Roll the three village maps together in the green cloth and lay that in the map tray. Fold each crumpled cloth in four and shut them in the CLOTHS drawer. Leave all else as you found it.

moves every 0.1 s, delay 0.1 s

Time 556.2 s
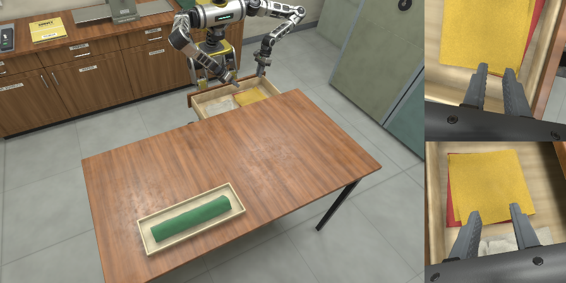C549 R540755581570571509541470414036e461662549 L577757606481593469458520588020e636689673

hold
hold
B499500500
B491500500
B476500500
B461500500
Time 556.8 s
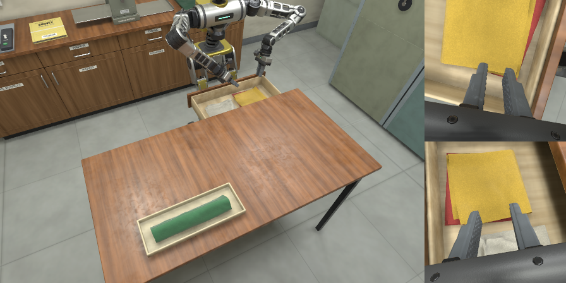C549 R539754580571570508541469414036e459662550 L576757607481593470458520588020e636689675

L499499502499500500500 B451500500
B448500500
B452500500
B462500500
B477500500
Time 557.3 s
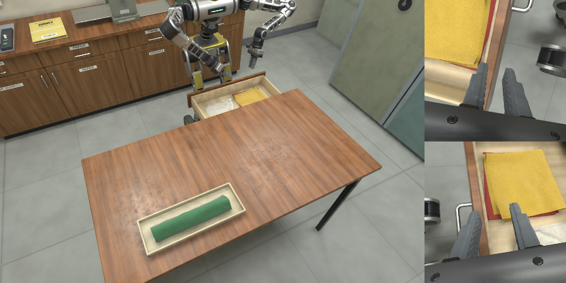C549 R528754604571570508541469414036e449662573 L565756630481593469458521588020e625689697

B492500500
hold
hold
hold
hold
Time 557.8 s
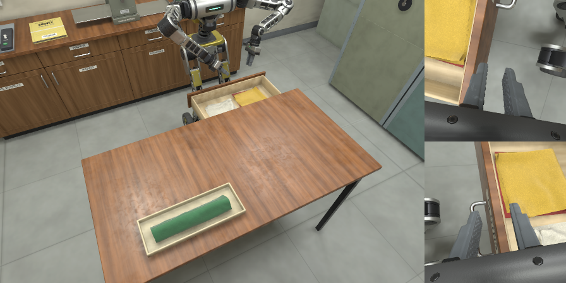C549 R526754609571570508541469414036e446662578 L563757635481593469458521588020e622689703

hold
L499510496498500500490
L499520491495501500480
L498526490493501501500
L498527490493501501500
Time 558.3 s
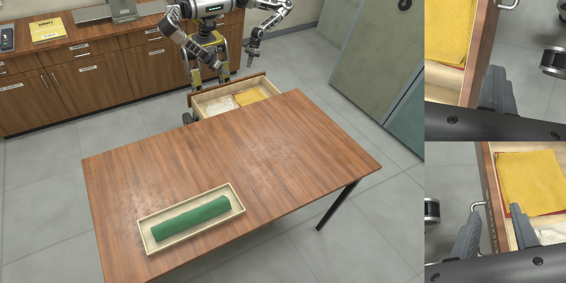C549 R526754609571570508541469414036e446662578 L563761633481592466458524588000e622691702

L499526492493500500500
L499524493493500499500
L499520494494501498500
L500515495495501498500
L502508494496500499500
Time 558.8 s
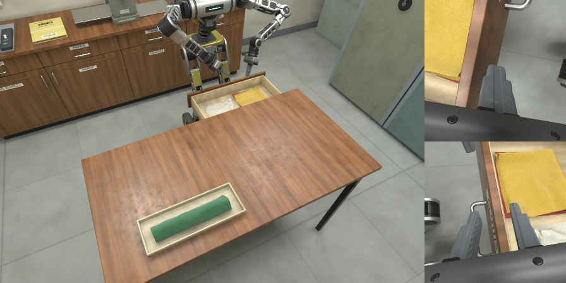C549 R526754609571570508541469414036e446662578 L562774629481587455460535585000e620699701

L503503493497500499500
L504501492498500499500
L504500490498500500500
L506500487497500500500
L507500486497500499500
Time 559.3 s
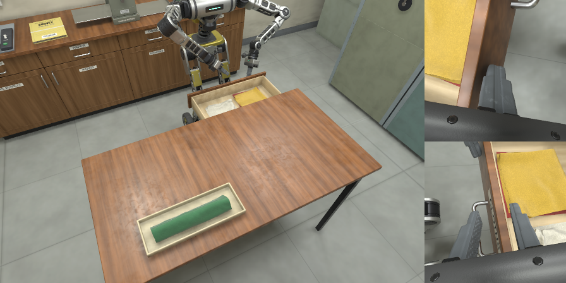C549 R526754609571570508541469414036e446662578 L563777625482585450460540583000e619701700

L508501484496500499500
L509501482496501499500e500499492
L510501480496501499500e500499490
L511501478495500498500e499502491
L512502476494500498500
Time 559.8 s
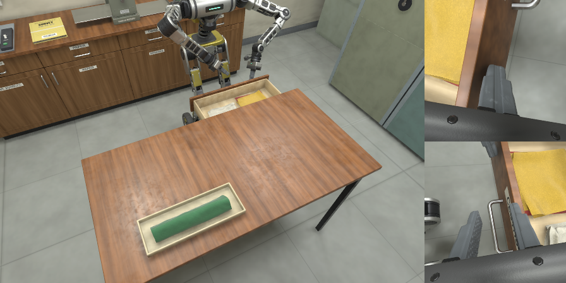C549 R526754609571570508541469414036e446662578 L568777616482581445462546580000e619701697

L513502474494501499500
L513502473494501499500
L514502472494500498500
L513502473494500498500
L513502474494501498500e495509492
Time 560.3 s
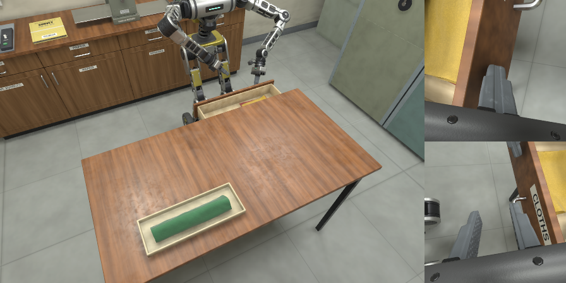C549 R526754609571570508541469414036e446662578 L575778602484575436464556575000e618703691

L512501475494501498500e494512494
L512501476494500498500e494512494
L511501477494500498500e493512494
L511502477494501498500e493511494
L511502477494501498500e492511492
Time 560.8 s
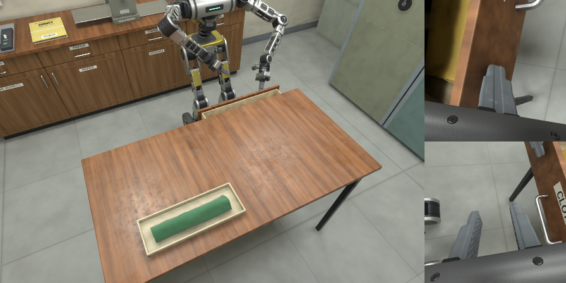C549 R526754609571570508541469414036e446662578 L581778588485567428467566568000e615709687

L511502477494501498500e492511492
L511501477494501498500e492510491
L511501478494501498500e492509490
L510501479494501498500e492508489
L510501480494500499500e493506487
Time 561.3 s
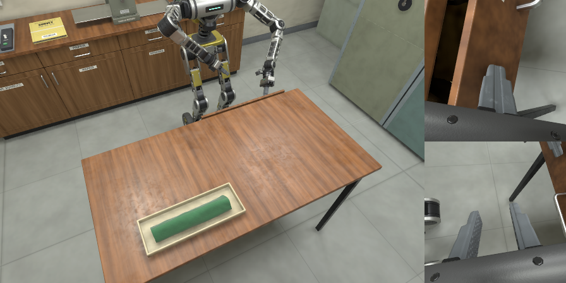C549 R526754609571570508541469414036e446662578 L587779576485559421472574560000e611714682

L509501481495500499500e494502486
L508501483496501498500e495500485
L507501485497501499500
L506501488498500499500
L504501490
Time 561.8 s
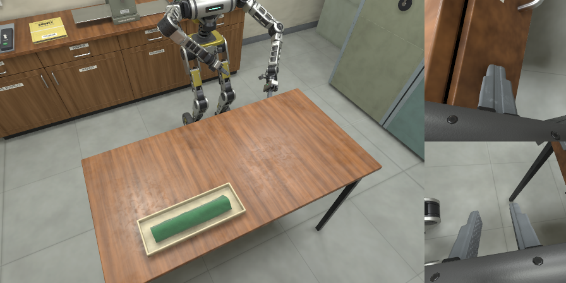C549 R526754609571570508541469414036e446662578 L592779566485552416474580554000e608715675

L504501492499500500500
L503501493
L503501493
L503500493
L503500494
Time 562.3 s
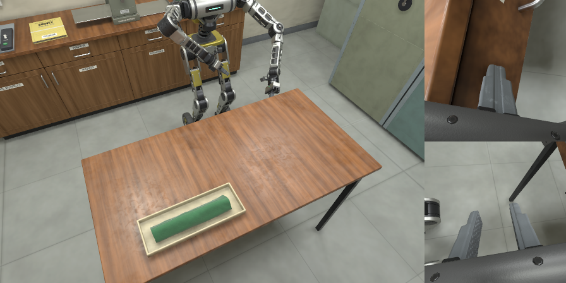C549 R526754609571570508541469414036e446662578 L594779562485550415475581552000e607713670

L502500495499500499500
L502500496
L502500496
L502500496
hold
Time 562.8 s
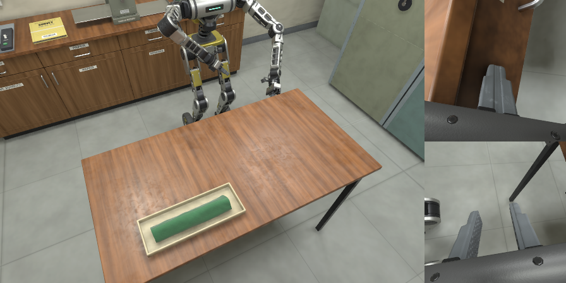C549 R526754609571570508541469414036e446662578 L595779560486550414475582552000e606712667

hold
L501500498
L502500497
L502500496
L502500495
hold
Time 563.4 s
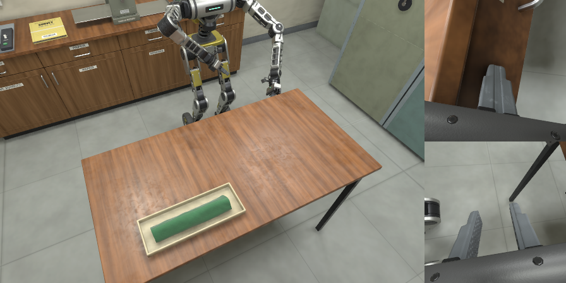C549 R526754609571570508541469414036e446662578 L595779560485550415476582552000e606711666

hold
R500501499500500500512 L499499503
R500500499500500500523 L496498511500499501500
R500500500 L492497520501500501500
R500500501500500500510 L492494525
L491494526501500500500
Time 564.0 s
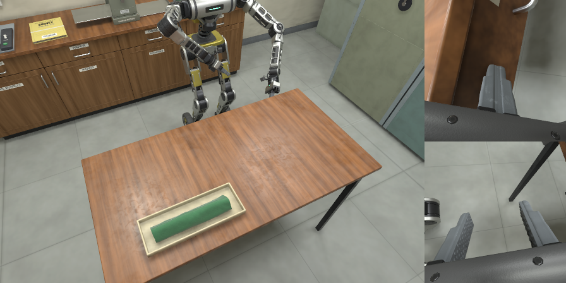C549 R526754609571570508541469414059e446662578 L593778564485550415474581552000e608714673

R500500500500500500511 L491493526501500500516
L493491527501500500500
L494490528501500501532
L494488530502500501500
L495486532503499501516
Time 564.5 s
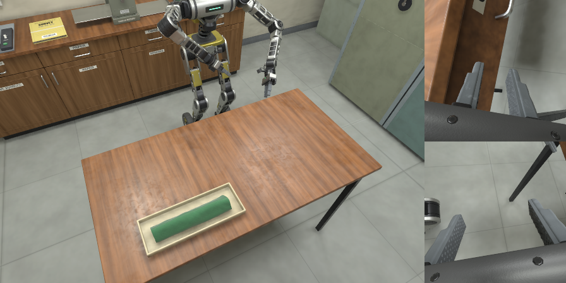C549 R526754609571570508541469414080e446662578 L589774579485552416474580554032e610718691

L496484532503499501500
L496484531503499501516
L497485529504499501500
L497486526503500501516
L498489521502500501500
